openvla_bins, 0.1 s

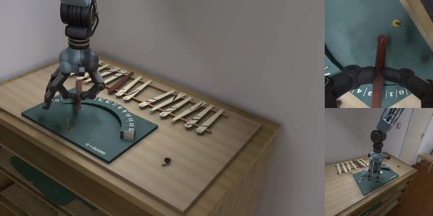R -259 -30 1159, -12 85 51, -97 1 -24, 7, tips 0 -15 157, 30 96 176, 0 15 161, -30 95 176. Camera 1472, 7 -85 -52

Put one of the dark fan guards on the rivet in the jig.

119 134 124 128 120 122 0 128 128 128 128 128 128 128 128 128 128 128 128
